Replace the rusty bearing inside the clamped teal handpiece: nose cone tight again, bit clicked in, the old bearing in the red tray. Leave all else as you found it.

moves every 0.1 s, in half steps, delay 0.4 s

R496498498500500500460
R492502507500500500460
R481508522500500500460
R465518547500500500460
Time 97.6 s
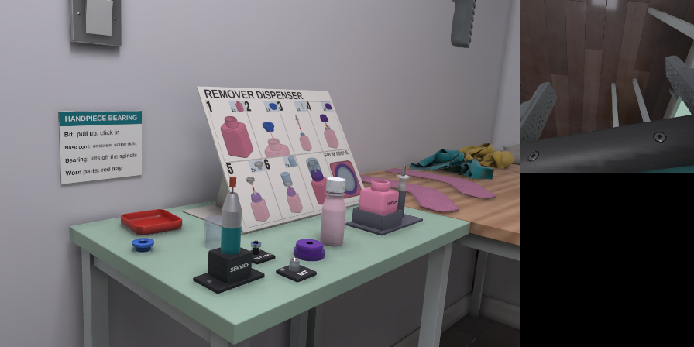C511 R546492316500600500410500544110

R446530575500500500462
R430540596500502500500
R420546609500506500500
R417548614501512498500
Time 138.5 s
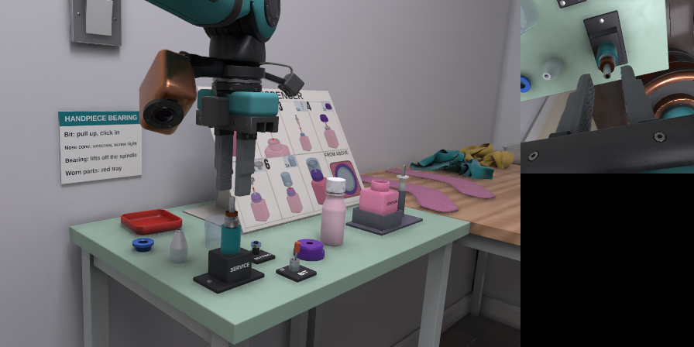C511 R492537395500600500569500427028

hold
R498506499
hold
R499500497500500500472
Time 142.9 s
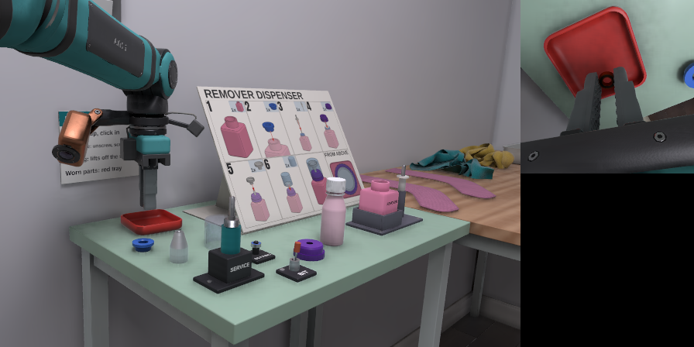C511 R452556446500600500548500412015

R501526498
R501514498
R501506498500500500510
R501500498500500500509
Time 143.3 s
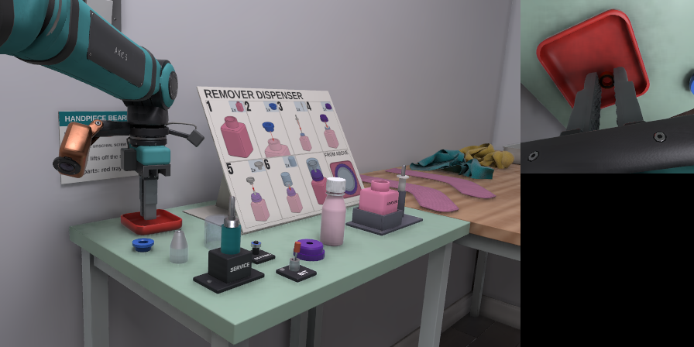C511 R452563446500600500548500412015

hold
hold
hold
hold
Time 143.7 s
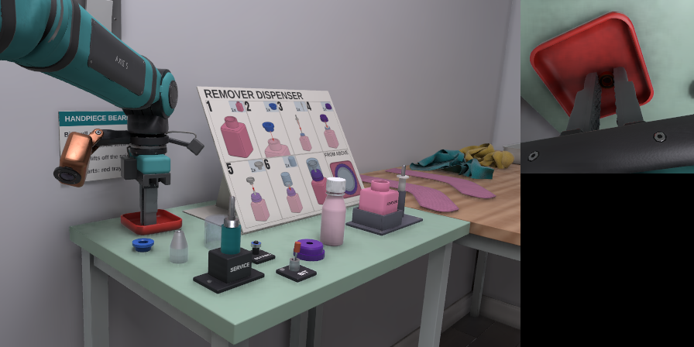C511 R452565446500600500548500412024

R499490497
R499480497
R502462496
R505444496
R517430489500504500500
R533422477500510500504
R563428459500522500500
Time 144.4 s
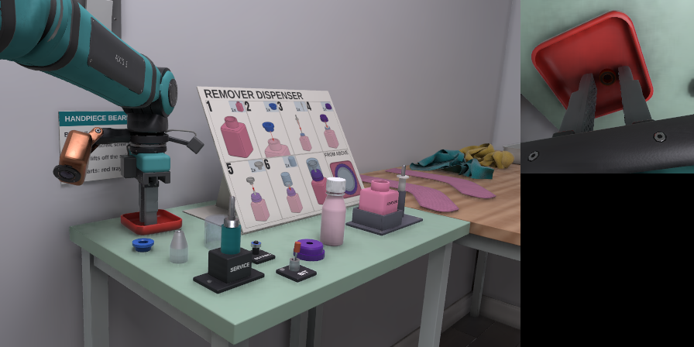C511 R452562446500600500548500412024

R588444443500534500500
R607462433500542500500
R613480430500544500500
R617492427500536500500
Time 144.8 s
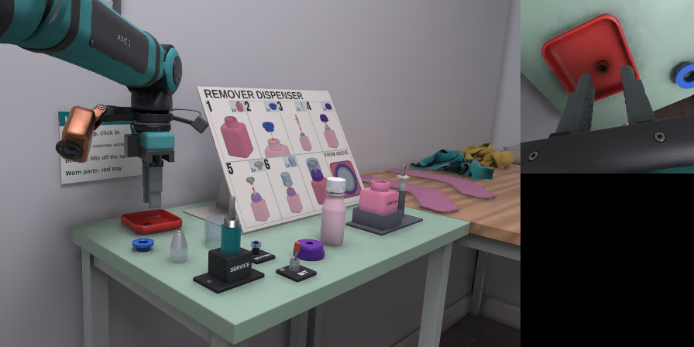C511 R458550442500600500542500409028

R620502426501528498500
R620510426
R616514429501508498500
R602518437
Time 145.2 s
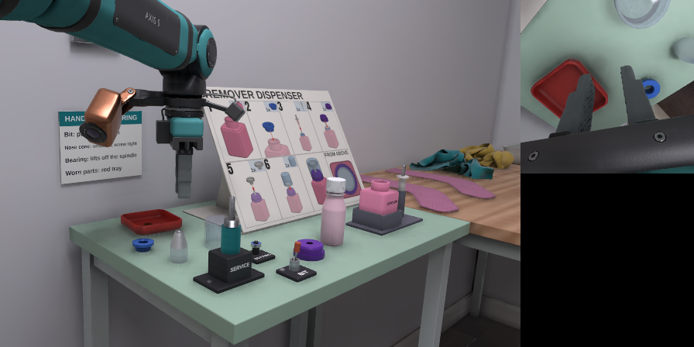C511 R476547431499600500520500402028

R586520447
R560518460
R539516474
R519510485
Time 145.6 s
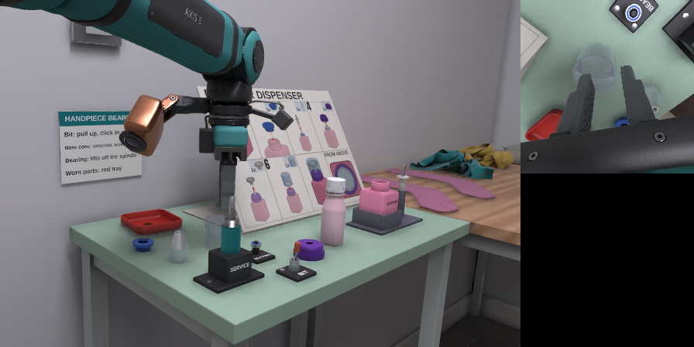C511 R494550421500600500515500401028

hold
hold
hold
hold
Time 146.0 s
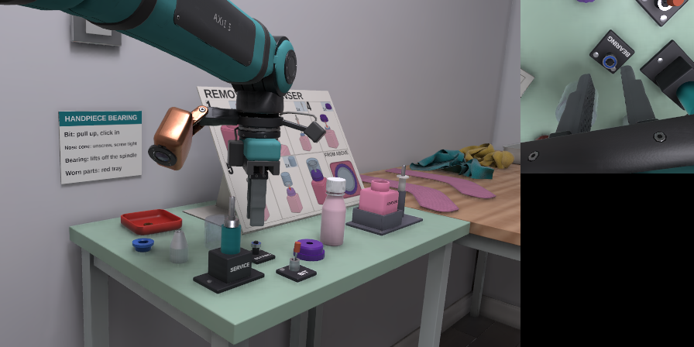C511 R501553417500600500515500401028

hold
hold
R498498499
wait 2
R498508499
R498520499
R499532497
R499538497
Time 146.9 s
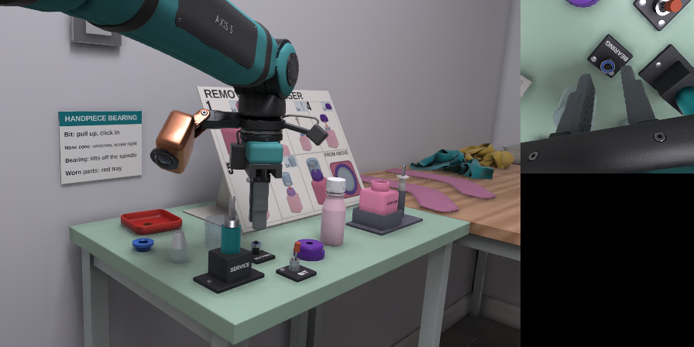C511 R501553417500600500515500401028

R499532497
R499526497
hold
R498506499
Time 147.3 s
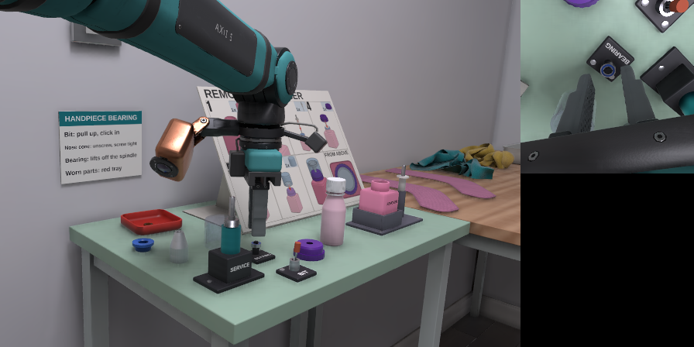C511 R501557417500600500515500401028

hold
R499500497500500500472
R501498498
hold
